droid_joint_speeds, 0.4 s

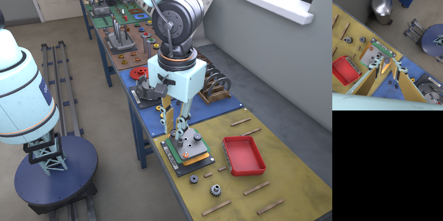R joints 47 40 106 0 34 104, 541 -555 90, 0 0 -100, -48 88 0, 28. Torso joints 152. Camera 344 -944 584, 29 66 -69, 92 -40 0

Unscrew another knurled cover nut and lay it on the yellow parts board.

[0.00, 0.00, -0.01, 0.00, 0.00, -0.74, 0.89, 0.000]
